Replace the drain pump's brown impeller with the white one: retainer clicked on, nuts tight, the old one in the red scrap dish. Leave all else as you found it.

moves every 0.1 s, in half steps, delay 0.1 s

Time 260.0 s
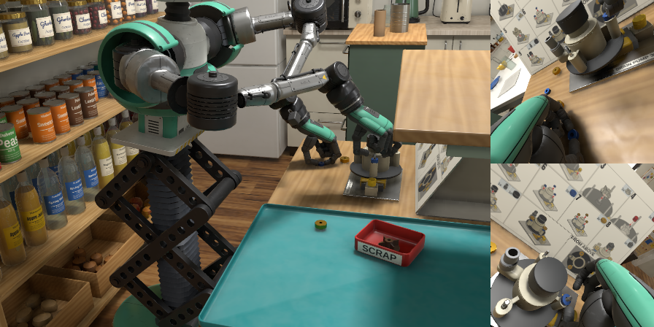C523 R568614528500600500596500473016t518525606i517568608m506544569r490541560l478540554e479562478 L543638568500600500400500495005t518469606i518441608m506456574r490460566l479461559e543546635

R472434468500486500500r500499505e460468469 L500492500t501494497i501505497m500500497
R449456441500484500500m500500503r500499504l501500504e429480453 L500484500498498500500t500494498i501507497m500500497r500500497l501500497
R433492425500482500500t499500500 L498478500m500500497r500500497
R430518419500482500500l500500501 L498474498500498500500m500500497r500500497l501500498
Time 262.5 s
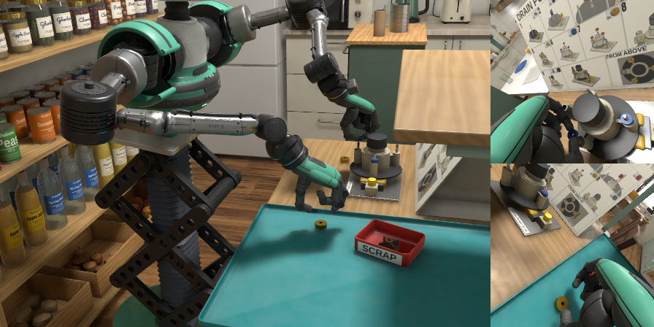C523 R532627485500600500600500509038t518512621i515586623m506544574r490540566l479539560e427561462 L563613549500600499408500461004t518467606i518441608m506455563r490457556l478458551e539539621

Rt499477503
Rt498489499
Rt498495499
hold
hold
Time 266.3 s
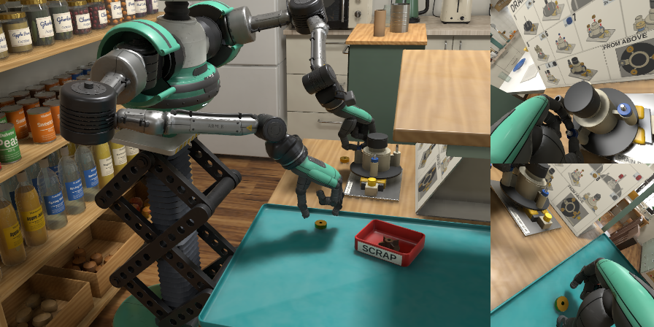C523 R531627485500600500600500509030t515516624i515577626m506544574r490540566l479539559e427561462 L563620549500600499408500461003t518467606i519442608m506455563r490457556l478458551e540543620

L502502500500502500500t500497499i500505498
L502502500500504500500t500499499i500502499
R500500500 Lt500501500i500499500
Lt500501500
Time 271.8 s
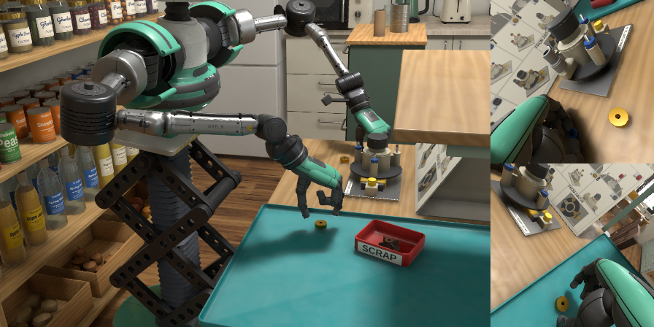C523 R531627485500600500600500509030t515516624i515577626m506544574r490540566l479539559e426561462 L577638576500600500445500583004t518468606i518441607m506456572r490460564l479461558e538552668

L500484500m500500497r500500497l501500497
L500478500i501507497m500500497r500500497l500500498
L500476500m500500497r500500497l500500498
L500458498500502500500e496478503
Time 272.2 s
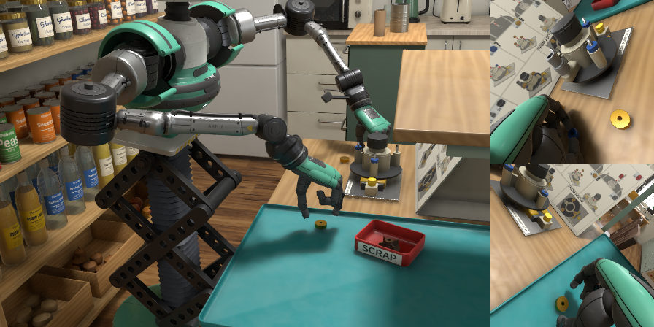C523 R531627485500600500600500509030t515516624i515577626m506544574r490540566l479539559e426561462 L577635576500600500445500583003t517467606i518441608m507456568r490460560l479461555e537551670

L501434492m500500497r500499497l500499498e493468505
L505410478500502500500e497464496
L508400465m500500497l500499498e500462486
L515402445500502500500m500499498r499499499e508466465
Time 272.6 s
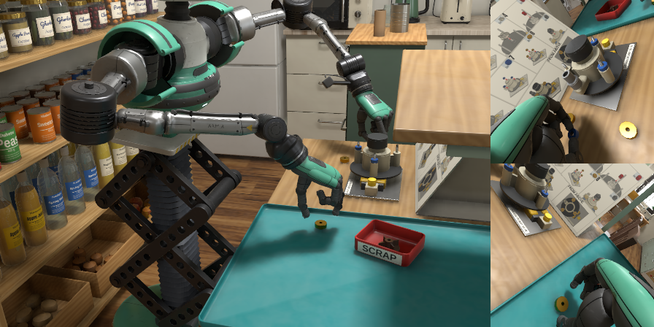C523 R531627485500600500600500509030t515516624i515577626m506544574r490540566l479539559e426562462 L578620574500600500446500584003t517467606i518441608m507456565r491459557l479460552e536544669

L517414428500504500500e515470441
L521446410e523480416
L527474397500502500500r500498499l500499499
L527502395500502500500
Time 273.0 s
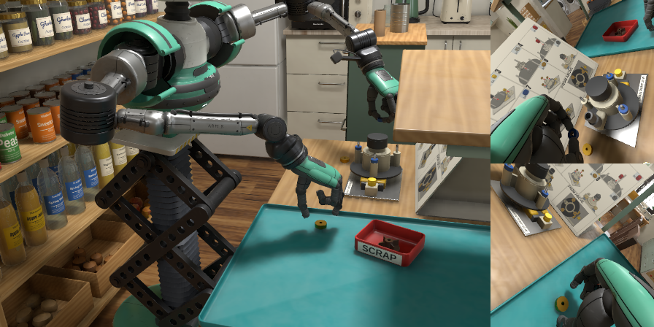C523 R531627485500600500600500509030t515516624i515577626m506544574r490540566l479539559e426561462 L582605558500600500448500585004t517467606i518441608m507455563r490458557l478459551e540539653

L524518404
L515538441500502498500
L505550476e504520470
L502538500
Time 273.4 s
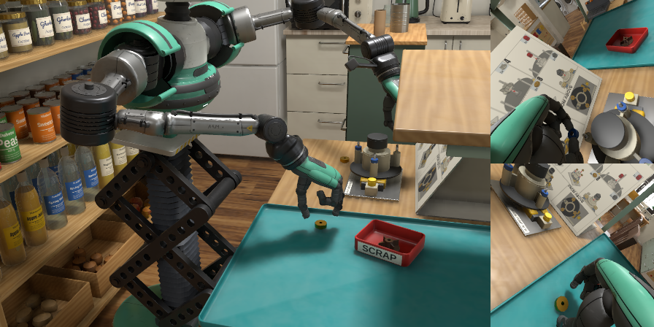C523 R532627485500600500600500509030t515516624i515577626m506544574r490540566l479539559e426561462 L586610542499600501449499586004t517467606i518441608m507455563r490457556l478458550e543544639

hold
hold
hold
L500504496
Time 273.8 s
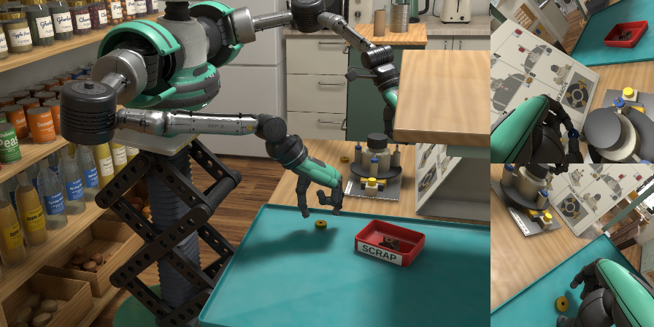C523 R531627485500600500600500509030t515516624i515577626m506544574r490540566l479539559e426561462 L586614542500600500449499586004t517467606i518441608m507455563r490457556l478458550e543545639

L499508494
L499508496
L500506500
L500506500
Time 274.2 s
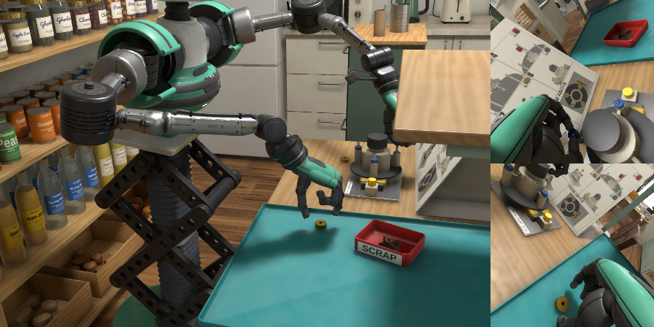C523 R531627485500600500600500509030t515516624i515577626m506544574r490540566l479539559e426561462 L586615541500600501449499586004t517467606i518441608m507455563r490457556l478458550e543546638

L500508500
hold
hold
hold
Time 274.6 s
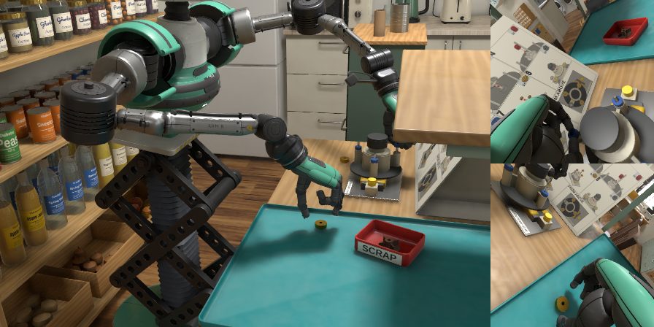C523 R531627485500600500600500509030t515516624i515577626m506544574r490540566l479539559e426561462 L586616541500600500449500586004t517467606i518441608m507455563r490457556l478458550e543546638

L500508500
L500516500
L500518500
L500514500
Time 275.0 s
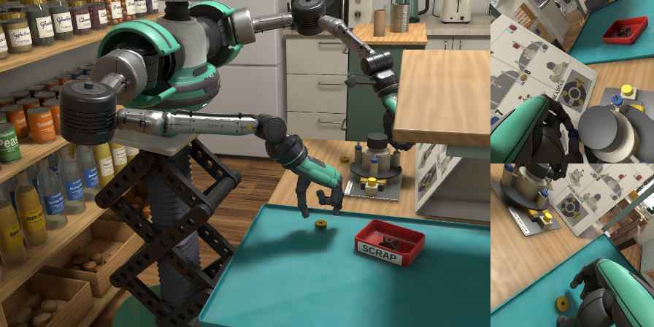C523 R531627485500600500600500509030t515516624i515577626m506544574r490540566l479539559e426561462 L586618541500600500449500586004t517467606i518441608m507455563r490457556l478458550e543547638

L500512500
L500508500
hold
hold
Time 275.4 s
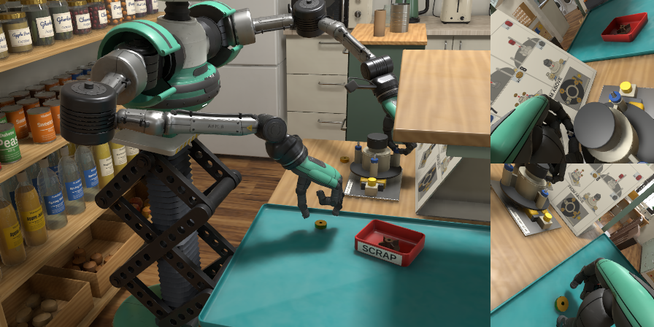C523 R531627485500600500600500509030t515516624i515577626m506544574r490540566l479539559e426561462 L586620541500600500449500586004t517467606i518441608m507455563r490457556l478458550e543548637

R502520498t500503500i500497500 L500502500500502500500t501497498i501505497
R502538496t500509500i500491500 L500502500500504500500t500499499i500502499
R500534496t500512500i500488500 Lt500501500i500499500
R500516498t500512500i500487500 Lt500502500
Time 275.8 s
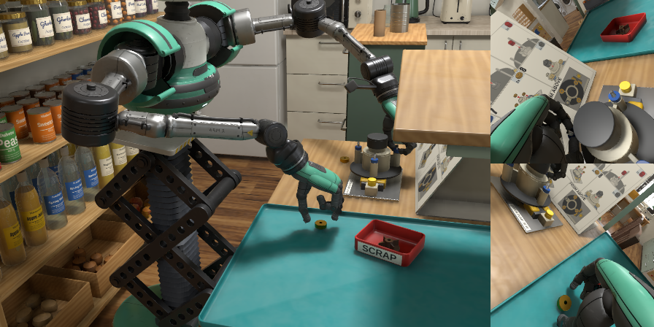C523 R532632485500600500600500509021t515521625i515572626m506544574r490540566l479539559e428563462 L586620541500600500450500587004t518467606i518441607m507455563r490457556l478458550e543548638

Rt500506500i500494500 Lt500502500i500498500
Rt500500499 L500498500t500503500i500498500
Rt501505498i501494498m500500499 L500482500500498500500t499506500i499493500m500500502r500501501l500501501
Rt501511497i502488496m500500497r500500497l500500498 L500458500500496500500t499506500i499492500m500501505r500501502l501503503
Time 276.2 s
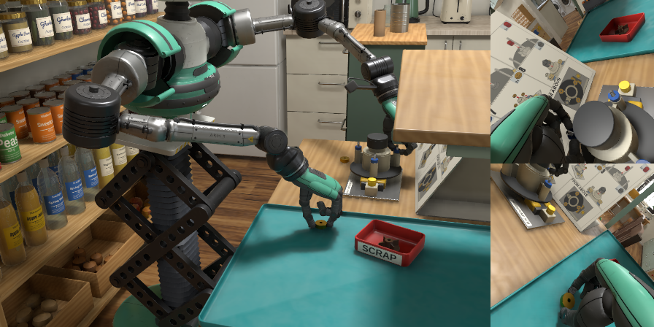C523 R532633485500600500600500509012t515527624i515565626m506544574r490540566l479539559e428563462 L586620541500600500450500587009t518471606i518438608m507455563r490457556l478458550e543548638

Rt501514496i502486495 L500434502t499503500m500500506r500502506l500501504e495466507
R500498500t501514496i502487496m500500497r500500497l500500497 L500422512500498500500i500498500m500500506r500501504l500501503e494462515
Rt501512497i502490497m500500497r500500497 L506432547500496500500t500499500m500500505r500501506l501500505e492466547
R502494500t500507499i501494499m500500497r500500497l501501498 L510458584m500501504r500501505e490480579
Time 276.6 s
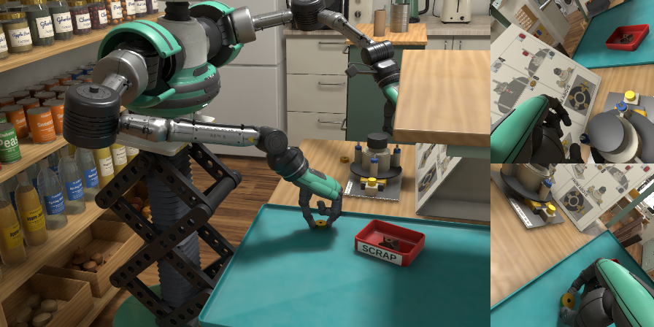C523 R532633484500600500600500508010t516528624i516563625m506544571r490540562l479539557e428563462 L586607543500600500448500586016t517475606i517431608m507456570r490459561l478461555e542541643

R503476506498498500500t500505499i500495499m500500497r500500497l501501498 L511500602500496502500r500501503l501500504e489500589
R508454513m500500497r500501498l500500498 L512538596m500500502r500500502l500500502e491516575
R530442536500494500500m500500497l500500498 L508576565500498500500e496530546
R551446561502490502500r499501499l500501498 L504600535500498500500e504538515
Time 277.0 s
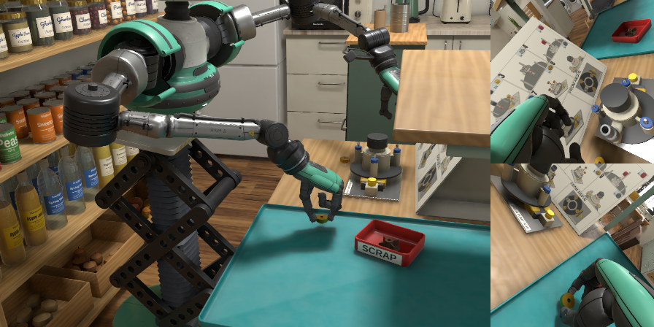C523 R533627486500600499600500509011t515528624i515564625m506544567r491540559l479540554e430562462 L589609562500600500446500584015t517475606i517432608m507456574r490460566l479461559e540543658

R567444575500490502500e581492500 L502594514e506534497
R569446579500490500500 L501574508500498500500e507526491
R568444581500490500500 L500538504
R564446583500490500500
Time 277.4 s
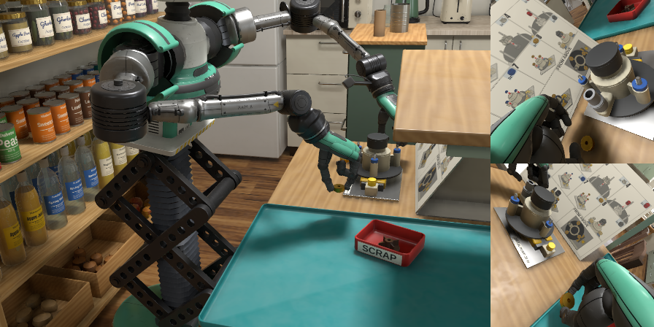C523 R546616501500600500598500517011t515528624i515564625m507544566r490541558l479541553e447560463 L589626565500600500445500584015t517474606i517432608m507456574r490460566l479461559e541549657

R566448583500490498500 L500498500
R568456583500490498500e591486532
R572470584500490498500e592486540 L500500500
R568488581500492500500
